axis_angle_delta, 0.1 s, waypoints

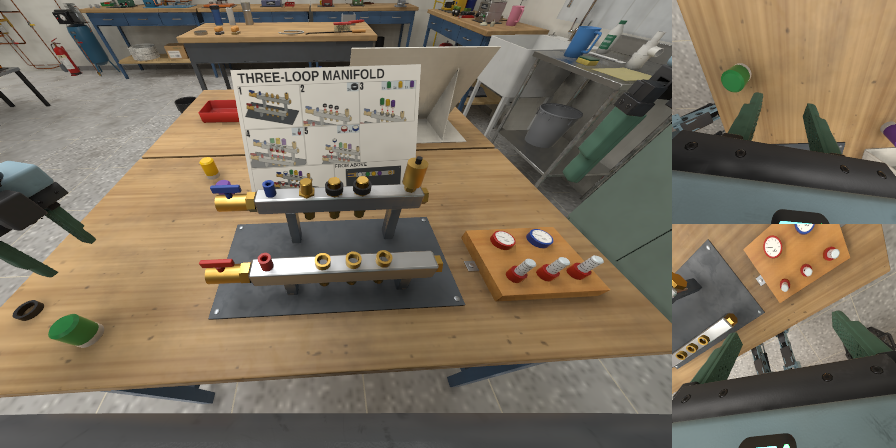R 402 -328 260, 0 1 -100, -29 -96 -1, 110. L 399 407 128, -1 0 -100, 98 -22 -1, 50. Base. Head 0 49. Camera 209 0 408, 66 0 -75, 0 -100 0

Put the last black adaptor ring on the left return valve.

right position: 0.0 0.0 0.0; rotation: 0.89 0.44 0.06 0.7
left position: -1.3 4.9 -2.1; rotation: 0.69 -0.14 -0.71 0.6
base: 0.0 0.0 0.0
head: -0.1 -0.4
